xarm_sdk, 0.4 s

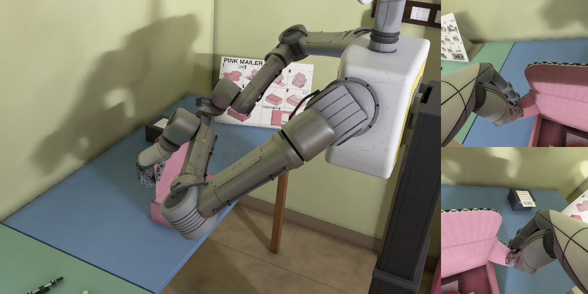R 625 -143 193, 3 24 -97, 74 -66 -14, 0, tips 17 41 134, 25 55 136, 6 56 135, -11 55 131. L 627 143 192, 3 -24 -97, -74 -65 13, 0, tips 17 -41 134, 24 -56 136, 6 -57 134, -12 -56 131. Base. Camera -113 1178 1051, 38 -77 -51, -89 -46 3
right.set_servo_cartesian([625.4, -143.1, 193.0, -172.0, -11.3, 46.8])
right.set_gripper_position(0)
right.move_thumb(16.9, 40.5, 134.2)
right.move_index(24.8, 55.2, 135.5)
right.move_middle(6.0, 55.7, 135.1)
right.move_ring(-11.1, 54.6, 131.2)
left.set_servo_cartesian([627.3, 142.6, 192.5, 172.1, -11.5, -47.1])
left.set_gripper_position(0)
left.move_thumb(17.0, -41.4, 134.4)
left.move_index(24.4, -56.1, 136.0)
left.move_middle(6.1, -56.8, 134.4)
left.move_ring(-11.7, -55.7, 130.9)
base.move(0.0, 0.0, 0.0)

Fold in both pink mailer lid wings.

right.set_servo_cartesian([617.5, -133.0, 191.9, -165.4, -12.5, 30.5])
right.set_gripper_position(1)
right.move_thumb(16.9, 54.5, 129.2)
right.move_index(22.7, 47.4, 132.5)
right.move_middle(6.3, 52.2, 133.2)
right.move_ring(-11.0, 52.7, 130.4)
left.set_servo_cartesian([618.9, 133.3, 191.5, 165.5, -12.4, -31.0])
left.move_thumb(17.0, -55.3, 129.4)
left.move_index(22.7, -46.0, 132.1)
left.move_middle(6.1, -54.7, 133.3)
left.move_ring(-11.6, -53.9, 129.8)
base.move(0.1, -0.1, 0.0)
